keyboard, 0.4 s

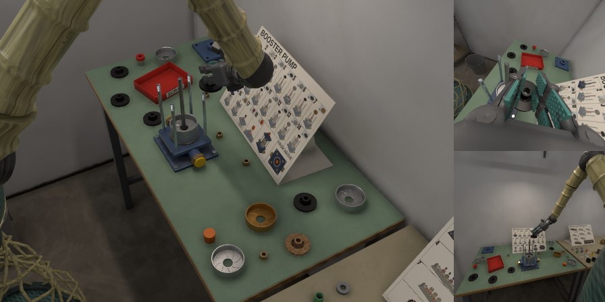R -41 804 1083, -46 55 69, 83 0 55, 21. Base. Camera 1112, 0 71 70, 100 0 0

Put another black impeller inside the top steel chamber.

> a53 r18 s27 e4 x9
